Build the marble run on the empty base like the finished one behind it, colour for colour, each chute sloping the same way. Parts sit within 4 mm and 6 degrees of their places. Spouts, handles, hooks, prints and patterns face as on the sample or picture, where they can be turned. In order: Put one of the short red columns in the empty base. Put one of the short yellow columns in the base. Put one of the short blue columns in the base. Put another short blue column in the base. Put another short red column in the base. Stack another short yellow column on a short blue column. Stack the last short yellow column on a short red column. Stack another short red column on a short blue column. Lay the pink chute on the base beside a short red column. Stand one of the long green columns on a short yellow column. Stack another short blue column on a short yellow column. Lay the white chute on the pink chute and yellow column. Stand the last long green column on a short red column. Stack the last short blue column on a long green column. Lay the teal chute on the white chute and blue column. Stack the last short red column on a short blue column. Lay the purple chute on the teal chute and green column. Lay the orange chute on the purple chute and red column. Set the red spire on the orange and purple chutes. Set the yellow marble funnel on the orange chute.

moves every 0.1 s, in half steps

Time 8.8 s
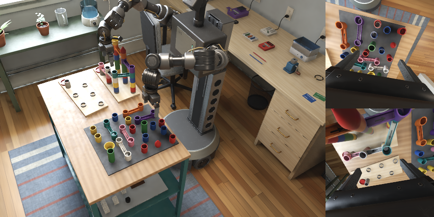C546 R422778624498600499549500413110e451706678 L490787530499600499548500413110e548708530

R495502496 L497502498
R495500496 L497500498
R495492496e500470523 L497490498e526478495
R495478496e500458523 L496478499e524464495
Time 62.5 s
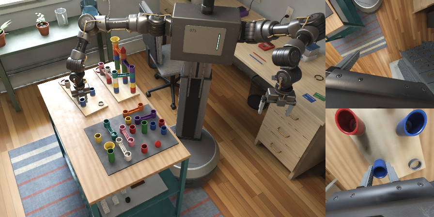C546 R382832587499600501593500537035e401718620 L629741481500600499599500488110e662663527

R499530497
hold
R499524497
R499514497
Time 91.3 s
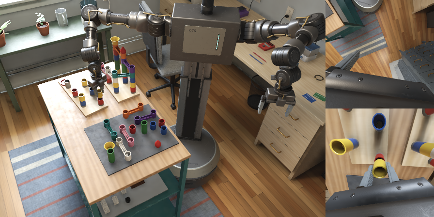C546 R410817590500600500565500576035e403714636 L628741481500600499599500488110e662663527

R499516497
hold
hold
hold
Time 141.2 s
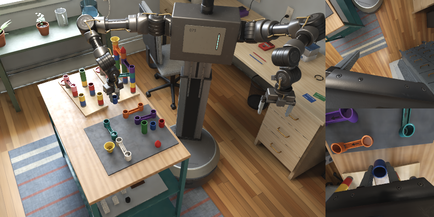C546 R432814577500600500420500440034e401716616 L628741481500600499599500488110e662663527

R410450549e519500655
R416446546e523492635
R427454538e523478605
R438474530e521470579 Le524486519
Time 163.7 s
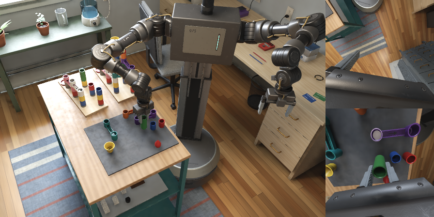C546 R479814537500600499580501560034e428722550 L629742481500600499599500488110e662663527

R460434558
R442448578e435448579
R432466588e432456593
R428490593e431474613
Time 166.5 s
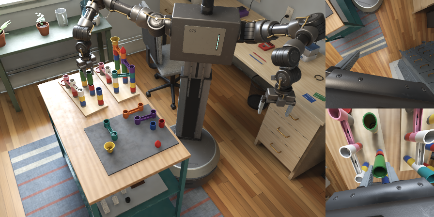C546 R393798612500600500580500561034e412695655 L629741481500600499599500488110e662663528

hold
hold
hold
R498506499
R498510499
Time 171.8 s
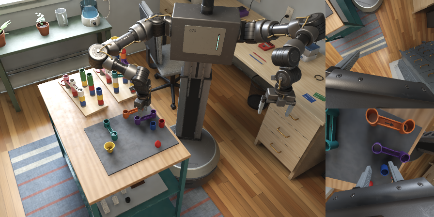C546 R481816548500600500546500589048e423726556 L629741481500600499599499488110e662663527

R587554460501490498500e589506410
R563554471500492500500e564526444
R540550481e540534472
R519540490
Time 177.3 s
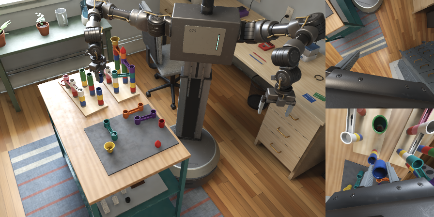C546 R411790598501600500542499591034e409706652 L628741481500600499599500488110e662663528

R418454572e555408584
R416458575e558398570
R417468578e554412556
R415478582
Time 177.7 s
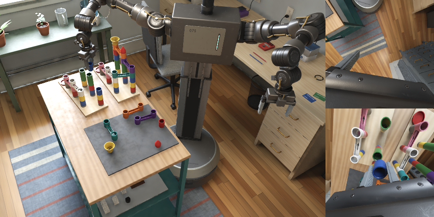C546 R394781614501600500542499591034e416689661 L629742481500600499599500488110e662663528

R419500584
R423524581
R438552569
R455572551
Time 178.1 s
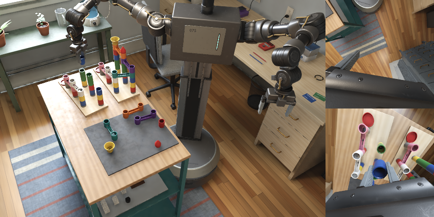C546 R380784630501600500542500591034e418688664 L629741481500600499599500488110e662663527

R474578527
R487568511
R496548500
R501530498
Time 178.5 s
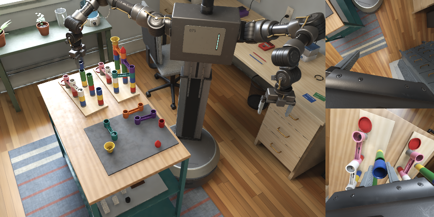C546 R376797634501600500542499591034e416694662 L628741481500600499599500488110e662663527

R502516496
hold
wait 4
R501500498
hold
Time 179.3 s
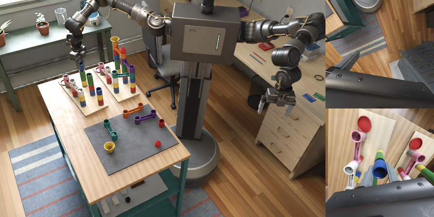C546 R376799634500600500542500591034e415695662 L628741481500600499599500488110e662663527

R501500498
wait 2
R499506497
R499510497
R500514496
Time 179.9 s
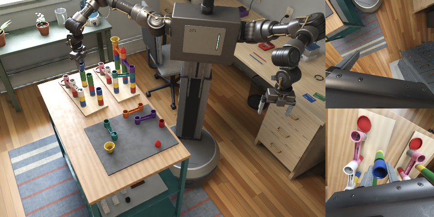C546 R376799634501600500542499591034e415695662 L629741481500600499599500488110e662663527

R497516496
R497518496e511510522
R499522497e511512522
R499526497e508510515
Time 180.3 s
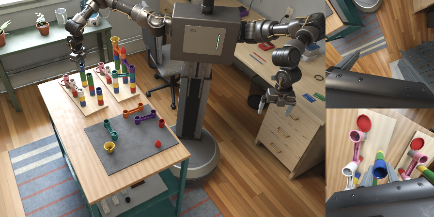C546 R376802634500600500542500591034e415698662 L629742481500600499599500488110e662663527

R498528499500500500500
R498526499
R499524497
R496516498
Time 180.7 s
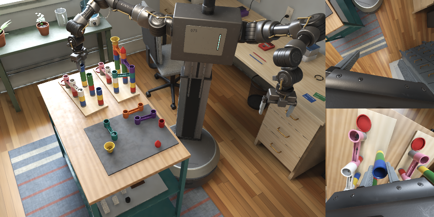C546 R377802634499600500542501591034e415698662 L630742481500600499599500488110e662663527

R496508498
R496506498
hold
hold
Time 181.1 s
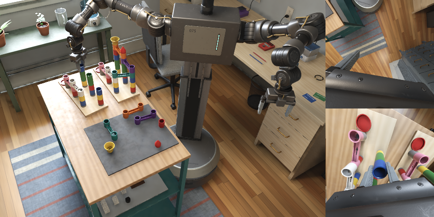C546 R376802634501600500542500591034e415698662 L628741481500600499599500488110e662663528

R499506497500500500514
R499506497500500500500
hold
hold
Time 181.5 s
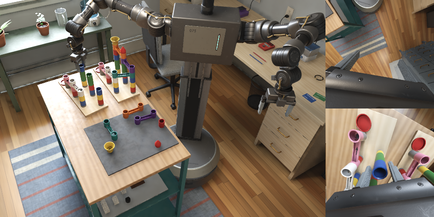C546 R376803634500600500542500591048e415698662 L628741481500600499599500488110e662663528

hold
hold
R501486498
R499470497
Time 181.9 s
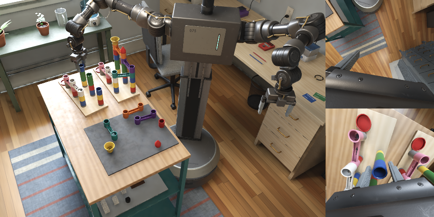C546 R376802634500600500542500591048e415697662 L629741481500600499599500488110e662663528

R500450496
R504440488500502500500
R518446467500506500500
R531462442500510500500
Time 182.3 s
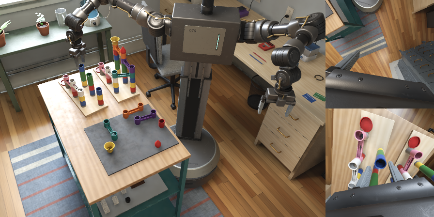C546 R378791632500600499543501590048e417691663 L628741481500600499599500488110e662663528

R545484413500514500500e501502503
R551498396501518498500e490516490
R556508387501518498500
R557514390501518498500
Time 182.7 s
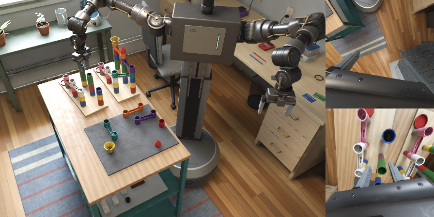C546 R387789614500600500553500585048e413694658 L629741481500600499599500488110e662663527

R559520391500518500500
R559522391500520500500
R558524392500520500500
R556528392500518500500
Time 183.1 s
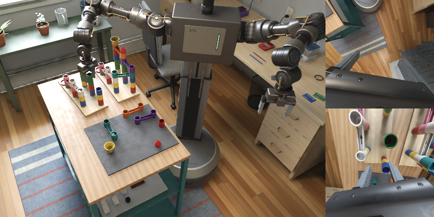C546 R399793592500600500564500577048e406701643 L629741481500600499599500488110e662663528

R556534392500518500500
R556536392500518500500
R557538394500518500500
R557540394500518500500
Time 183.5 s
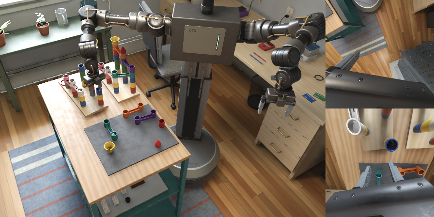C546 R411799572500600500573500569048e401712623 L628741481500600499599499488110e662663528

R556544396500518500500
R553546397500518500500
R550552398500518500500
R551558400500516500500e515538422
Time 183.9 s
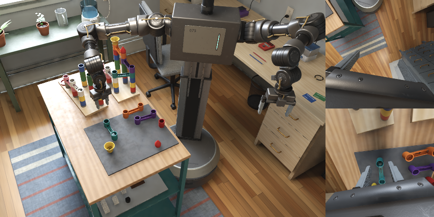C546 R422808552500600500581500559048e403724601 L628741481500600499599500488110e662663528

R549568408500516500500e518526424
R543570416500514500500
R529568441500510500500
R517564464
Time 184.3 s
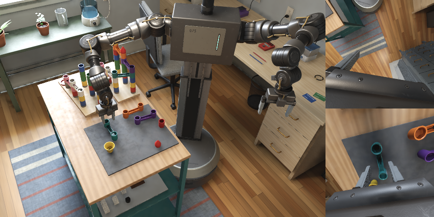C546 R431821536500600501586500551048e408732583 L629742481500600499599500488110e662663528

R504548484
R499532493
R499516497
hold
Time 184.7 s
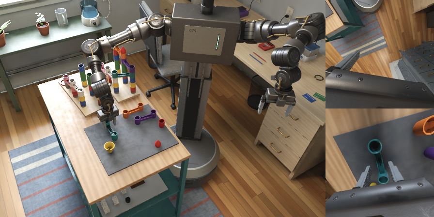C546 R431827534500600501586500551048e410735581 L628741481500600499599500488110e662663528

R500504496
R497504496500502500500
hold
hold
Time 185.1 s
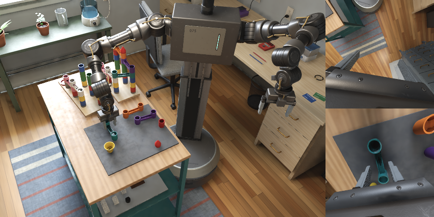C546 R431827534500600500587500550048e410735581 L629742481500600499599500488110e662663528

R499518497
R499532497
R499544497500500500500
R497546496
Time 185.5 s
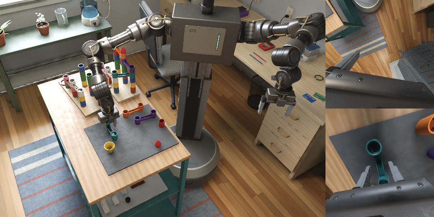C546 R431832534500600500587500550048e411737580 L629741481500600499599500488110e662663528

R496540498
R496532498
hold
R499510497
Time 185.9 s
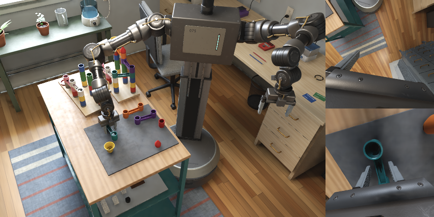C546 R431838534500600500587500550048e412740580 L628741481500600499599500488110e662663528

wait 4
R497506496
hold
hold
hold
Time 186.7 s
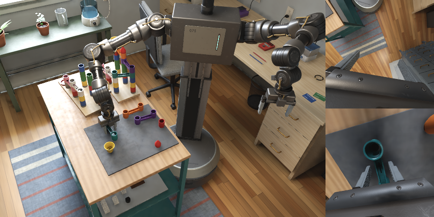C546 R431838534500600500587500550048e412741580 L629741481500600499599500488110e662663528

R499504497500500500460
R499504497500500500460
R499504497500500500460
R497504496500500500467
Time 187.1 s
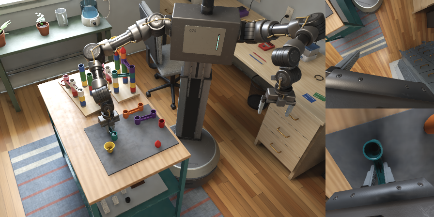C546 R431838534500600500587500550021e412741580 L629741481500600499599500488110e662663528

hold
hold
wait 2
R499492497
R500476500500498500500
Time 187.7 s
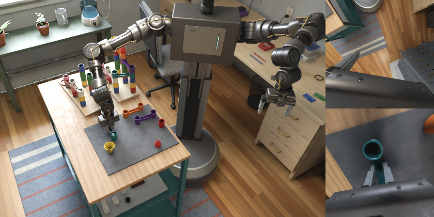C546 R431837534500600500587500550021e412740580 L628741481500600499599500488110e662663528

R496452516500492500500
R494436537500482500500
R488426560500470500500
R484426576501462498500
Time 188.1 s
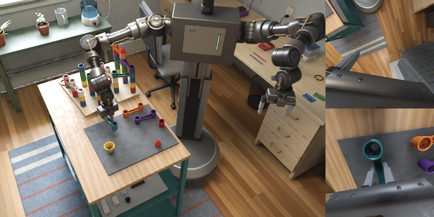C546 R430823543500600499578501562021e407733588 L629742481500600499599500488110e662663528

R477432585503456499500
R469436588502454501500
R462442588502452501500
R455444587501450498500
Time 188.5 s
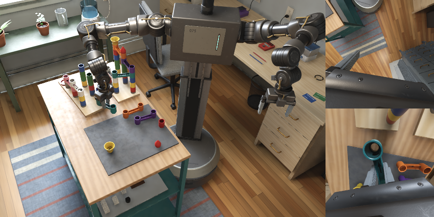C546 R423810561499600500554501584021e402722606 L628742481500600499599500488110e662663528

R448448584501448498500
R439452581500446500500
R430456576502446501500
R423462572502446501500e518446619
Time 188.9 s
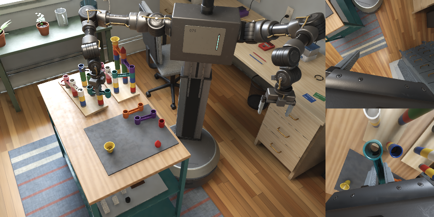C546 R411800577500600500521500598021e402711626 L629741481500600499599500488110e662663528

R421472562500450500500
R422482553500452500500
R436500538502464501500
R455516524502476501500
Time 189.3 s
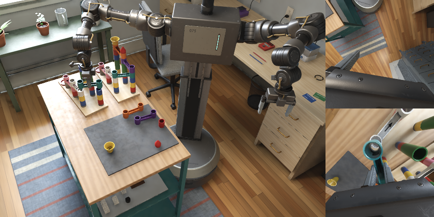C546 R397797587500600500492500600021e404705638 L628741481500600499599500488110e662663528

R477524508500488500500
R490522502
hold
hold
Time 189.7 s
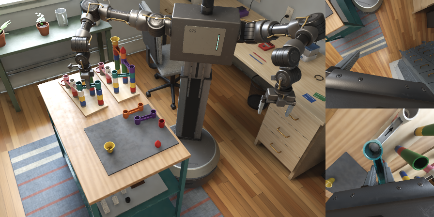C546 R396801588500600500488500599021e404706638 L628741481500600499599500488110e662663528

hold
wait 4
R500502496
hold
hold
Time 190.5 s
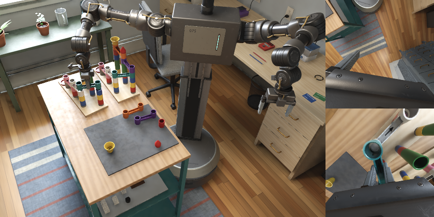C546 R396801588500600500488500599021e404706638 L628741481500600499599500488110e662663528

hold
R499506497
R499512497502500501500
R499516497
R499516497
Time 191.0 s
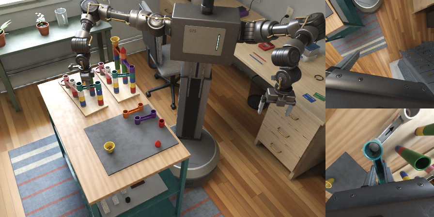C546 R396802588500600500488500599021e404706637 L629741481500600499599500488110e662663528

R498512499
hold
hold
hold
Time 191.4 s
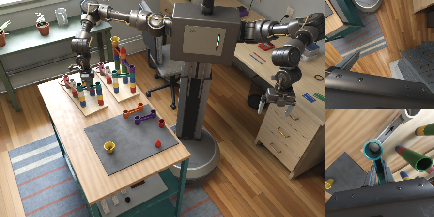C546 R396803588500600500488500599021e404706637 L629741481500600499599500488110e662663528

R497512496
R497522496
R498528499
R496528498
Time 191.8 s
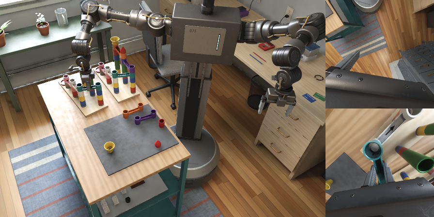C546 R396804588500600500488500599021e404707636 L629741481500600499599500488110e662663528

R496530498
R496528498
R496518498
R496510498
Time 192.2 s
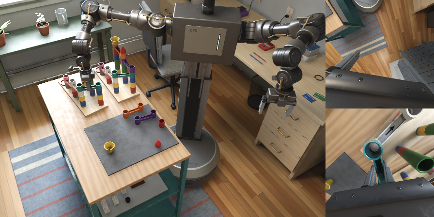C546 R396804588500600500488500599021e404707636 L629742481500600499599500488110e662663528

R496508498
hold
hold
hold
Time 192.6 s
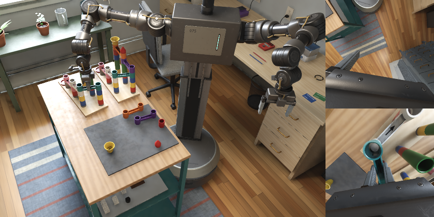C546 R396804588500600500488500599021e404706636 L629742481500600499599500488110e662663528

hold
R496508498499500502523
hold
hold
hold
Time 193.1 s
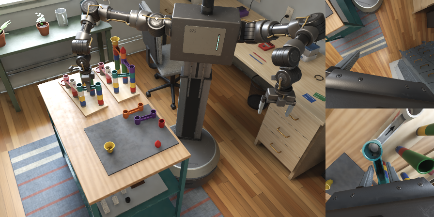C546 R396805588500600500489500599043e404706636 L629741481500600499599500488110e662663528

R499502497
hold
hold
hold
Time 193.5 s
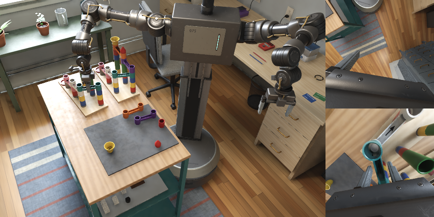C546 R396805588499600500488500599044e404706637 L629741481500600499599500488110e662663528

hold
R497488496501500498506
R498474495
R500462487
